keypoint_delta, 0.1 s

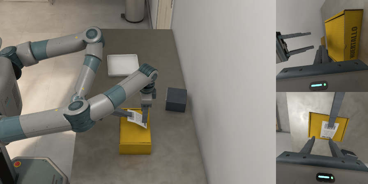R 76 1119 1013, 0 100 0, -2 0 100, 62. L 3 1156 1042, 94 34 2, -34 94 -1, 0. Base. Camera 1316, 3 69 72, 100 -4 0

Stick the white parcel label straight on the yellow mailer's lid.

R499505514499500532500500468 L499505501502496500499504500 B500500500
